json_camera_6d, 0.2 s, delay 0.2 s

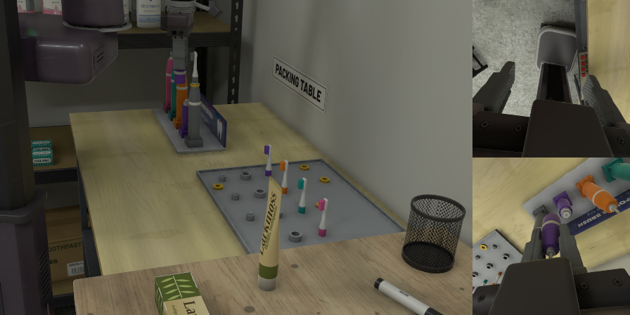R -138 -232 1398, -5 92 39, 7 -39 92, 23. L -550 -371 1377, -5 92 39, 100 6 -3, 94. Base. Camera 549, 5 -92 -39
{"right": {"position": [-0.138, -0.232, 1.398], "rotation": [-0.996, -0.073, 0.044, 0.069, -0.389, 0.919], "gripper": 0.023}, "left": {"position": [-0.550, -0.371, 1.377], "rotation": [0.048, -0.387, 0.921, 0.998, 0.063, -0.025], "gripper": 0.094}, "base": [0.000, 0.000, 0.000]}

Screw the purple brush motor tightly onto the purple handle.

{"right": {"position": [-0.120, -0.211, 1.437], "rotation": [-0.985, 0.020, -0.173, -0.167, -0.398, 0.902], "gripper": 0.000}, "left": {"position": [-0.549, -0.371, 1.377], "rotation": [0.048, -0.387, 0.921, 0.998, 0.064, -0.025], "gripper": 0.094}, "base": [0.000, 0.000, 0.000]}
